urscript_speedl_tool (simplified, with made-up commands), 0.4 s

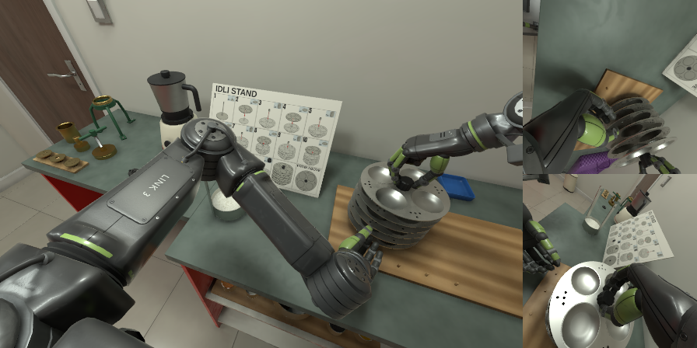R 334 357 357, -1 100 0, -85 -1 53, 21, tips 15 26 124, 24 63 125, 6 62 124, -10 40 62, -21 40 56. L 228 427 259, 71 4 71, 3 -100 3, 13, tips 15 -33 124, 21 -61 125, 4 -61 125, -13 -61 121, -28 -63 110. Base. Camera 541, 0 69 73, 100 0 0

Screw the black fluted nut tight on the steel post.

right: speedl(in_tool([0.001, -0.001, 0.016, 0.00, -0.02, 1.56]), a=5)
right: rq_move(239)
right: set_thumb([0.001, 0.014, -0.007])
right: set_index([0.000, -0.006, -0.002])
right: set_middle([-0.001, -0.005, -0.003])
right: set_ring([0.000, 0.001, -0.008])
right: set_little([-0.001, 0.001, -0.007])
left: speedl(in_tool([-0.001, 0.000, -0.001, 0.00, 0.00, 0.00]), a=5)
left: rq_move(220)
left: set_thumb([0.000, 0.000, 0.000])
left: set_index([0.000, 0.000, 0.000])
left: set_middle([0.000, 0.000, 0.000])
left: set_ring([0.000, 0.000, 0.000])
left: set_little([0.000, 0.000, 0.000])
set_base([0.000, 0.000, 0.000])
